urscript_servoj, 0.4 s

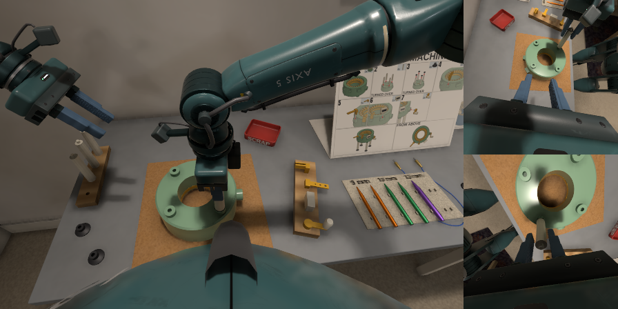R joints 107 7 -111 105 -77 70 3, 354 27 171, 0 -3 -100, 100 0 0, 29. L joints 54 63 -40 101 -68 89 124, 438 250 264, -2 -64 -77, -100 1 1, 35. Torso joints 410. Base. Head 0 49. Camera 107 0 552, 66 0 -75, 0 -100 0
servoj([1.8728, 0.1174, -1.9365, 1.8387, -1.3492, 1.2179, 0.0535]) # right
rq_move(188) # right
servoj([0.9505, 1.1064, -0.6953, 1.7543, -1.1801, 1.5562, 2.1636]) # left
rq_move(173) # left
set_torso([0.410])
set_base([0.000, 0.000, 0.0000])
set_head([-0.0014, 0.8537])

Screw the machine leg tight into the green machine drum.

rq_move(225) # right
